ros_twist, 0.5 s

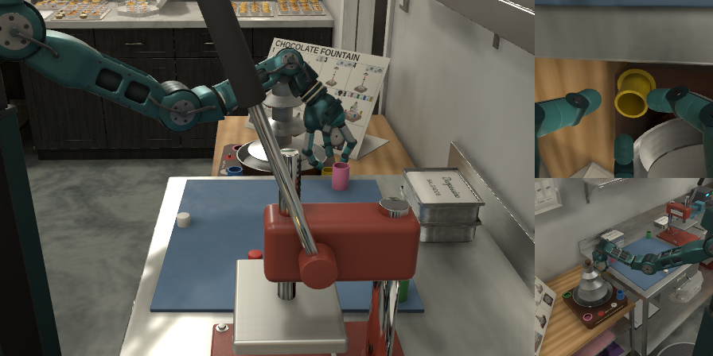R 532 449 903, 14 18 -97, -99 12 -12, 45, tips 0 -31 152, 27 16 152, -27 15 152. Base. Camera 903 -786 1458, -36 83 -43, 92 40 0

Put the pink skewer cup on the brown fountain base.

twist: {linear: {x: 0.082, y: -0.158, z: 0.109}, angular: {x: -0.09, y: 0.08, z: -0.11}}
gripper: {position: 0.045}
thumb: {thumb_x: 0.000, thumb_y: 0.000, thumb_z: 0.000}
index: {index_x: 0.000, index_y: 0.000, index_z: 0.000}
middle: {middle_x: 0.000, middle_y: 0.000, middle_z: 0.000}
cmd_vel: {linear: {x: 0.000, y: 0.000}, angular: {z: 0.000}}
